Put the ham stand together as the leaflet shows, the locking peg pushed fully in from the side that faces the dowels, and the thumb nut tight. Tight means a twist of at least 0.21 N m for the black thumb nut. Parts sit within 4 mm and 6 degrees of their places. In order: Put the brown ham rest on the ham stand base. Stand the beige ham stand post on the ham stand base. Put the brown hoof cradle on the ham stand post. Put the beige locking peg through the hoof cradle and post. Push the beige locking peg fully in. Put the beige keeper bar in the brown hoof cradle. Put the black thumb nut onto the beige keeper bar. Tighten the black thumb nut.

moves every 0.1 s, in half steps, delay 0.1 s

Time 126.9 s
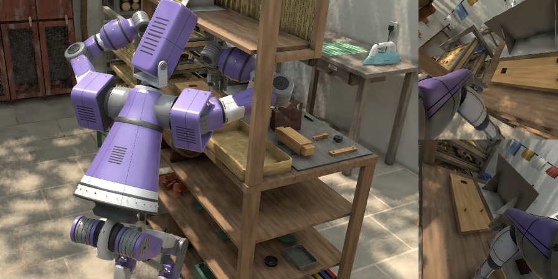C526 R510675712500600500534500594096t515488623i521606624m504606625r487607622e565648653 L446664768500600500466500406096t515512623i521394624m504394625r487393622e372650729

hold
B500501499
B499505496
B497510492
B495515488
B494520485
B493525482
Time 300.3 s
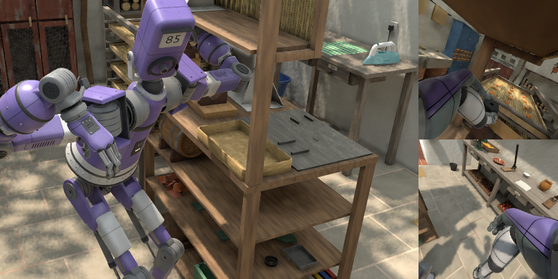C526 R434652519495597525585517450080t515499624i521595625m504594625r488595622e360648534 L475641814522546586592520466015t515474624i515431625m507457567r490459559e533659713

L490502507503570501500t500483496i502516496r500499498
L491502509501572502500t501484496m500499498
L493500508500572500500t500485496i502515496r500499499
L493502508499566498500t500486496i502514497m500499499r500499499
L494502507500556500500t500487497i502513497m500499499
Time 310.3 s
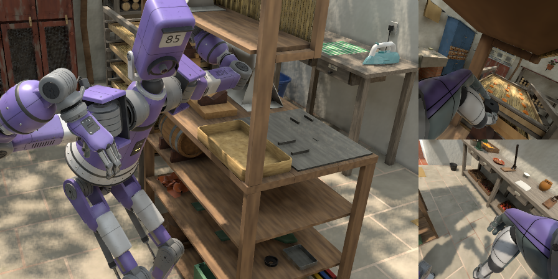C526 R434652519495597525585517450080t515499624i521595625m504594625r488595622e360648534 L475642814527546584590520461015t516474624i515431625m507457570r490460562e532657714

L490500507501574502500t501478493i503523493m500500497r500500497
L491500509502574499500
L491500509502576499500m500500497r500499497
L493500508500566500500t501479494i504521494m500500497
L494500507500552500500t500482495i503518495
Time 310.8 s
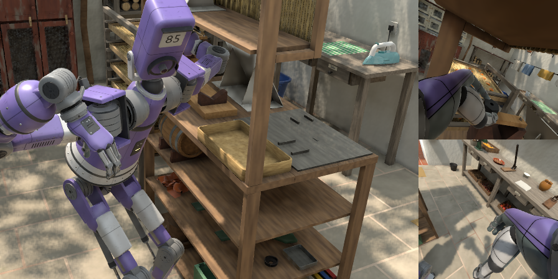C526 R434652519495597525585517450080t515499624i521595625m504594625r488595622e360648534 L474641815574546550545521413015t516474624i515432625m507457565r490459558e511646729

L497500504500530500500t500492498i501508498m500500501
L499500498500508500500t500500499i499500500m500500502r500501501
L500500496499490498500t500501500i500499500
L500500496500476500500t500501500i500499500
L503502492500450500500t500502500i500499500
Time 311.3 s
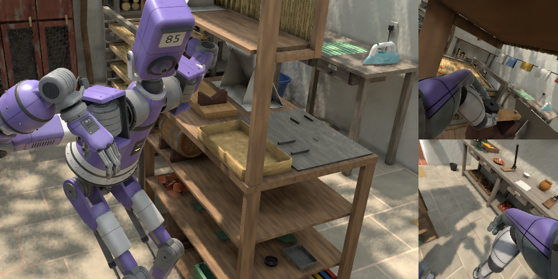C526 R434652519495597525585517450080t515499624i521595625m504594625r488595622e360648534 L474641815579546540534521408018t515476624i514429625m507457566r490460558e500643732

L509502487498420501500t500503500i500497500
L515502484498406501500t500508500i500493500m500500504r500500504
L516502488500406500500m500500506r500500505
L513500494500416500500t500496500i501500500m500500508r500500507
L513496500501430502500t500494500i501500500
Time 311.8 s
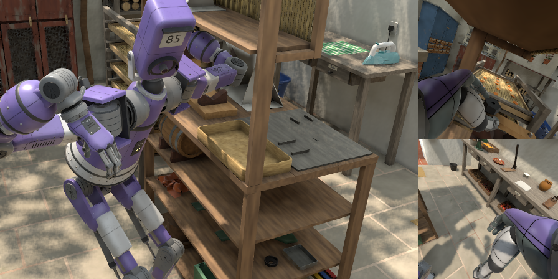C526 R434652519495597525585517450080t515499624i521595625m504594625r488595622e360648534 L475642813532547582587519455029t515484624i514423625m507457571r490460562e528654718

L511494504504452503500
L508496503503472501500t500496500
Lt500501500i500501500
L501500502501500502500t500495499i500507499m500500499
L498500501500510500500t501487497i501516497m500500497r500500497
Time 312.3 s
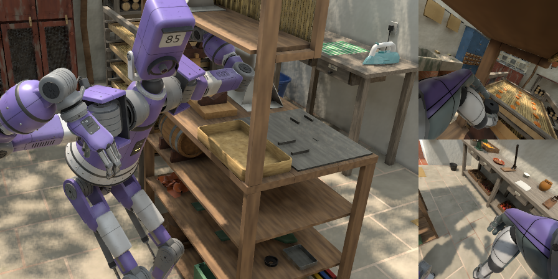C526 R434652519495597525585517450080t515499624i521595625m504594625r488595622e360648534 L475641814505546589597520484021t515477624i515424625m507457575r490460566e535657711

L496502500500524500500t502477494i503523494
L490502502498540501500t502478493i503521494m500500497r500500497
L488502503498558501500t501477493i503522494m500500497r500500497
L489500505500570500500m500500497
L488500508502574499500m500500497r500500497
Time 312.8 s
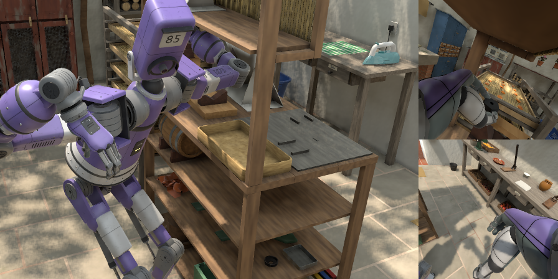C526 R434652519495597525585517450080t515499624i521595625m504594625r488595622e360648534 L475642814535547581585520452014t517473624i516430625m507457570r490460561e531655716

L491500509502576499500m500500497r500500497
L491500509500574500500
L493500508500568500500m500500497r500499498
L494500505500554500500
L497500504500536500500t500488497i501511497m500500499
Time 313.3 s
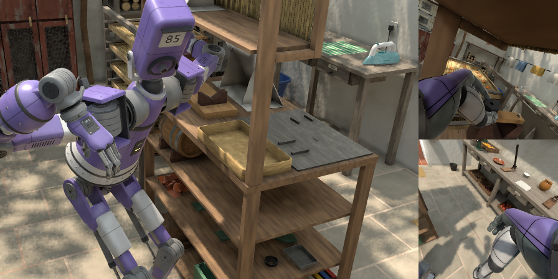C526 R434652519495597525585517450080t515499624i521595625m504594625r488595622e360648534 L474641815577546544539521410015t516473624i516430625m507457566r490459558e506645731

L498500501t501500500i501500500m500500502r500501501
L501500497502494499500t500501500i500499500m500500502
L500500496502478499500t500501500i500499500
L503500492500456500500t500501500i500498500
L506500489498426501500t500502500i500498500
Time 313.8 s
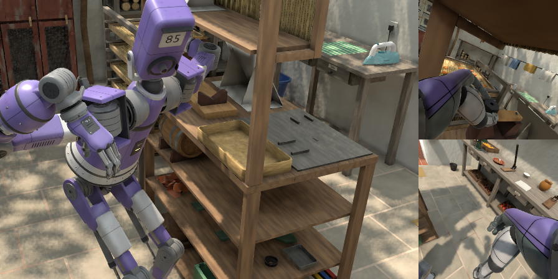C526 R434652519495597525585517450080t515499624i521595625m504594625r488595622e360648534 L474641815577545545540521411018t516475624i516428625m507457567r490460558e502644732

L513502485498408501500t500509500i500494500m500500503r500500503
L518502487498406501500t499509500m500500505r500500505
L516500492500412500500t498501500i499503500m499500507r500500507e584550430
L513498499503426501500t499499500
L511496504504446503500i500503500
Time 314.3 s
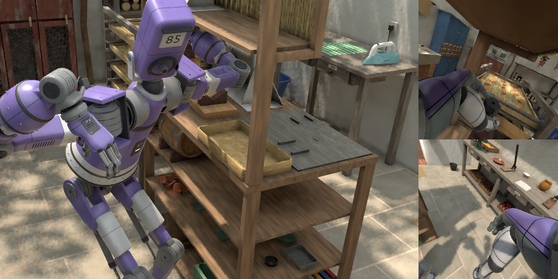C526 R434652519495597525585517450080t515499624i521595625m504594625r488595622e360648534 L475642813524546585591519464026t515482624i515425625m506457573r490460564e531655715

L508496503502470504500t501490499i501506499m500499500r500499500
L503498501501488502500t500496500i500502500m500499500r500500501
Lt500496500i500503500
Lt500498500
Lt500488498i501511498m500500498r500500497
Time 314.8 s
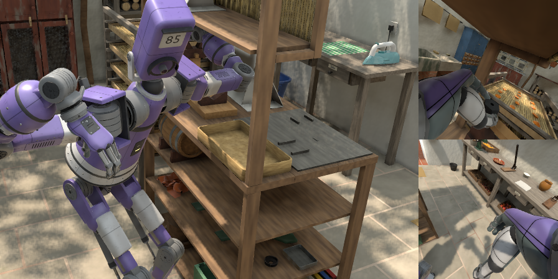C526 R434652519495597525585517450080t515499624i521595625m504594625r488595622e360648534 L475641814506546589596521483019t515477624i515429625m506456574r490460566e535658711

L501500502t502479494i503520494m500500497
L501500502500506500500t502477493i503522493m500500497
L496500502499518498500t502476493i503524493m500500497r500500497
L492502502497536499500m500500497
L490502502498554501500m500500497r500500497
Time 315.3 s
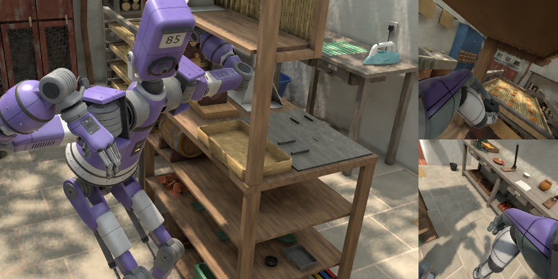C526 R434652519495597525585517450080t515499624i521595625m504594625r488595622e360648534 L475642814515546588594520473015t516474624i516431625m506456570r490460562e534657712

L489502505500566500500t501478493i503522493m500500497r500500497
L491502509502572499500t501481494i503520494m500500497
L491502509502576499500t500483495i502517495m500500497r500499497
L493502508500576500500t500485496i501516496m500500497
L493500508500570500500m500499498
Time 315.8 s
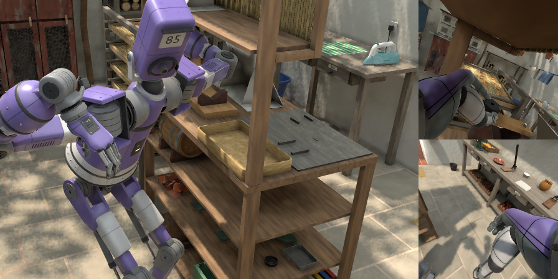C526 R434652519495597525585517450080t515499624i521595625m504594625r488595622e360648534 L474641815563546563561521424015t516474624i516431625m506456565r490459558e519650725

L493502508500558500500t500485496i502515496r499499499
L495502504500540500500t500491498i502509498r500499499
Lt500498500i500502500m500501501r500500501
L502502499499498498500t500501500i500499500r501501501
L503502496500480500500t500501500i500499500
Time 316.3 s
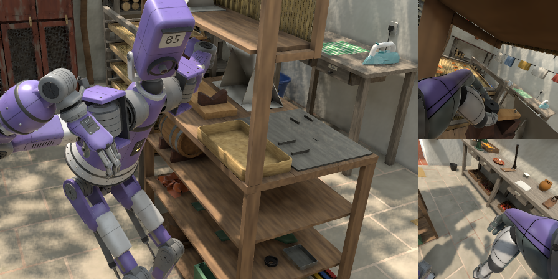C526 R434652519495597525585517450080t515499624i521595625m504594625r488595622e360648534 L474641815581546536530521407017t516475624i515430625m506456564r490458557e498643733

L503502492500460500500t500502500i500498500
L507500490498432501500t500502500i500498500
L512500488498412501500t500508500i500493500m500500503r500500502
L516502486500406500500t500508500i500494500m500500506r499501505
L515502491500410500500t499496500i500504500m500500509r499501508
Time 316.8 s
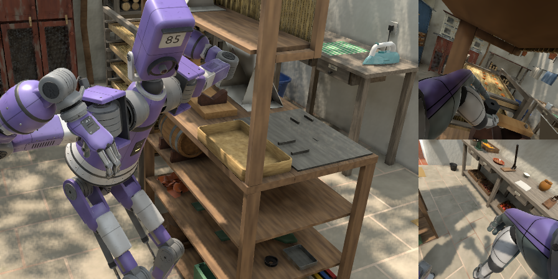C526 R434652519495597525585517450080t515499624i521595625m504594625r488595622e360648534 L474642814550546573574520436025t516480624i515424625m506457566r491459559e520650724

L513498499501424502500t499494500i500505500m500500507
L512494503504442503500i500505500
L508494503503464501500t500499500
L503496501501482502500t501490498i501511498m500500499r500499499
L500498500501494502500t502480495i503520495m500500497r500500497
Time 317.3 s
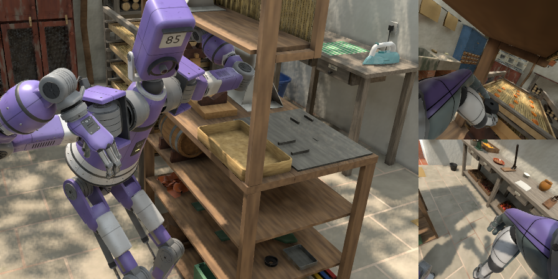C526 R434652519495597525585517450080t515499624i521595625m504594625r488595622e360648534 L475642814507546589596520482019t515477624i515428625m506457574r490460566e535656711

L500500500500504500500t503474492i504524492m500500497
L496502502499518498500t502476492m500500497r500500497
L494502501499534498500t502475492i503524492m500500497r500500497
L490502502500552500500t501476492m500500497
L489500505501566502500m500500497r500499497
